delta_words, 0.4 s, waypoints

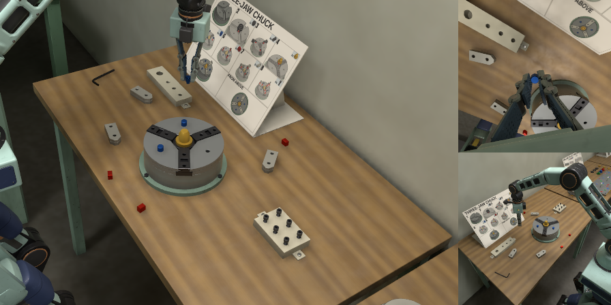R -41 889 1333, 0 100 1, 98 0 -20, 15. Base. Camera 1049, 5 66 75, 100 -8 0

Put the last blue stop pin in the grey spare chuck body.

R right 40 up 5 near 139 tipaway 0 close 15 B500500500
